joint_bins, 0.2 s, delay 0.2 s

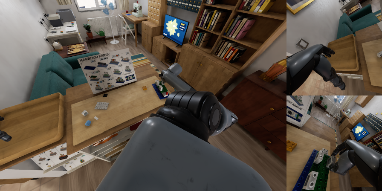R joints -39 38 34 109 29 -56 36, 278 -686 97, 3 -4 -100, 61 -79 5, 14, tips 16 26 123, 25 67 125, 6 45 63, -14 43 57. L joints 48 39 -34 115 35 -100 55, 597 107 312, 0 0 -100, -100 0 0, 96, tips 17 13 122, 29 -106 123, 6 -107 125, -18 -107 121. Torso joints 758. Base. Head -58 51. Camera 91 -64 657, 34 -53 -78, -85 -53 0

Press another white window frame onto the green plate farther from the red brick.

128 128 128 128 128 128 128 52 128 125 128 128 131 128 128 128 129 128 128 128 128 128 128 128 128 128 128 255 128 128 128 128 128 128 128 128 128 128 128 128 128 128 128 128 128 128
